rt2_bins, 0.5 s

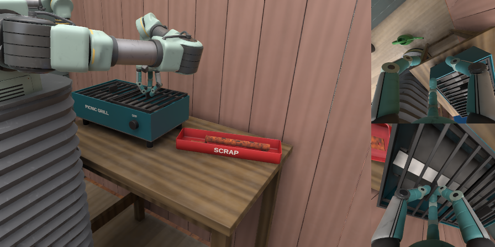R 528 -142 165, 0 4 -100, 5 100 4, 0, tips 0 -13 145, 5 2 145, -4 2 146. L 508 254 227, 0 0 -100, 100 -8 0, 59, tips 0 38 147, 33 -19 146, -33 -19 147. Base. Camera -323 -770 510, 80 44 -41, 49 -87 2

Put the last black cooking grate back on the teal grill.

0 128 130 120 128 128 128 182 128 128 128 128 128 128 128 128 128 128 128 128 128 128 128 147 128 128 128 128 128 128 128 128 128 128 128 128
